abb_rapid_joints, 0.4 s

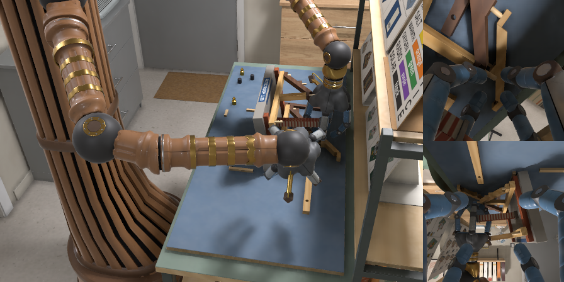R joints 64 66 -89 80 113 -76 -127, 708 -302 209, 0 74 -67, -71 47 53, 100, tips 0 -60 179, 60 0 178, 0 60 179, -60 0 178. L joints 7 83 -118 58 100 -64 -49, 787 -2 81, -4 -1 -100, 15 99 -1, 35, tips 0 28 179, 26 0 177, 0 -27 178, -27 0 179. Torso joints 509. Base. Camera 759 -1334 1052, -21 76 -61, 97 22 -5
T_ROB_R: MoveAbsJ [64.1,65.6,-88.9,80.2,113.0,-75.6,-126.5], vmax, fine, tool0;
T_ROB_R: g_MoveTo 99.7;
T_ROB_R: Set_thumb [0.0,-59.6,178.9];
T_ROB_R: Set_index [59.7,0.3,178.4];
T_ROB_R: Set_middle [0.5,59.7,178.7];
T_ROB_R: Set_ring [-59.8,-0.3,178.3];
T_ROB_L: MoveAbsJ [7.5,82.8,-117.6,58.4,100.5,-63.5,-48.8], vmax, fine, tool0;
T_ROB_L: g_MoveTo 35.4;
T_ROB_L: Set_thumb [0.0,27.9,178.5];
T_ROB_L: Set_index [25.7,-0.1,176.8];
T_ROB_L: Set_middle [0.3,-27.1,178.4];
T_ROB_L: Set_ring [-27.1,0.5,179.0];
Set_torso [509.4];
Set_base [0.0,0.0,0.0];

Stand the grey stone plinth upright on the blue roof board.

T_ROB_R: MoveAbsJ [64.0,65.6,-88.9,79.9,113.1,-75.7,-126.6], vmax, fine, tool0;
T_ROB_R: Set_thumb [0.0,-59.4,178.9];
T_ROB_R: Set_index [60.0,0.3,178.5];
T_ROB_R: Set_middle [0.5,60.0,178.7];
T_ROB_R: Set_ring [-60.1,-0.3,178.4];
T_ROB_L: MoveAbsJ [7.8,82.8,-119.1,61.0,97.8,-60.8,-45.8], vmax, fine, tool0;
T_ROB_L: g_MoveTo 21.8;
T_ROB_L: Set_thumb [0.0,19.8,178.7];
T_ROB_L: Set_index [19.5,-0.3,179.1];
T_ROB_L: Set_middle [0.3,-20.2,178.4];
T_ROB_L: Set_ring [-19.8,0.5,179.1];
Set_base [-0.4,0.1,0.0];
